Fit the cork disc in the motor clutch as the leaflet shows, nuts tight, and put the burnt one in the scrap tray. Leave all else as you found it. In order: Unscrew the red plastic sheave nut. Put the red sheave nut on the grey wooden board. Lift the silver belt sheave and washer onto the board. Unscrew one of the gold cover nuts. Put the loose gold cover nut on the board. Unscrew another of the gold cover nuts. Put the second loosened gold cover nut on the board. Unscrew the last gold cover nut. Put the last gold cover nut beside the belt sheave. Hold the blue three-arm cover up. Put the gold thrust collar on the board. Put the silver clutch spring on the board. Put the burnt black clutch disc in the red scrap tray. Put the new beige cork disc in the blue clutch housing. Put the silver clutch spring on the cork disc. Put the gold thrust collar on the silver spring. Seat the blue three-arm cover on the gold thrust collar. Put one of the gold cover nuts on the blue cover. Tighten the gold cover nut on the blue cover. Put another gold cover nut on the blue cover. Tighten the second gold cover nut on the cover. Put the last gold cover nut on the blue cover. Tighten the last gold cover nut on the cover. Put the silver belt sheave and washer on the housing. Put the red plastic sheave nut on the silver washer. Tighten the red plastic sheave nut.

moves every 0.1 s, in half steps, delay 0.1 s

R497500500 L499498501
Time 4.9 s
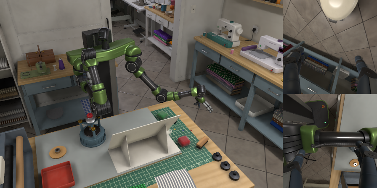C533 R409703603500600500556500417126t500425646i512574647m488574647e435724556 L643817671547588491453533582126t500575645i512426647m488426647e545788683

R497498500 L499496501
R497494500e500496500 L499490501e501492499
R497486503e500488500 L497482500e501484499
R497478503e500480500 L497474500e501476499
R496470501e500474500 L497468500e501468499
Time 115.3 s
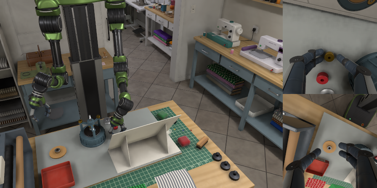C533 R351720525500600501561499579045t500468645i512530646m488530646e356704615 L460773544500600499412500452032t500525645i512476646m488476647e462696636

L494414505500524500500
L486402508500534500500
L474396510503540500500
L463398513503542500500
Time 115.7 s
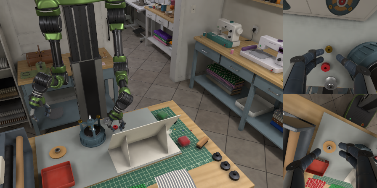C533 R351720525500600501561499579045t500468645i512530646m488530646e356704615 L459759545500600499407500463031t500524645i512477646m488477647e461697637

L450402516501544501500
L437410520500544500500
L427418524500544500500
L417432528501542499500
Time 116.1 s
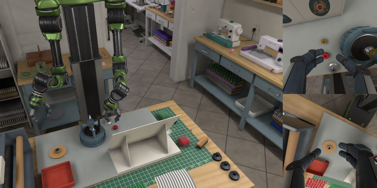C533 R351720525500600501561499579045t500468645i512530646m488530646e356704615 L450742547500600499401500489031t500524645i512477646m488477647e459696635

L412444529503542500500
L415462526501538501500
L428478523501530501500
L453498516501520501500
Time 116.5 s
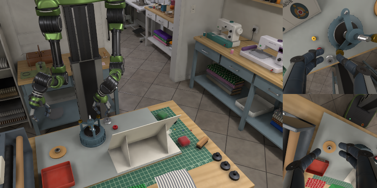C533 R351720525500600501561499579045t500468645i512530646m488530646e356704615 L435731551500600499401500515031t500524645i512477646m488477647e454695633

L475510512
L490512507500506500500
L498508504
hold
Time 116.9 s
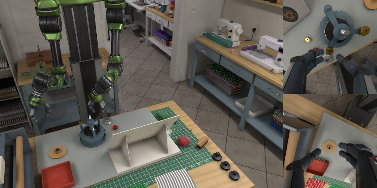C533 R351720525500600501561499579045t500468645i512530646m488530646e356704615 L428732553500600500403500524031t500524645i512477646m488477647e452695633

hold
L500500503
hold
hold
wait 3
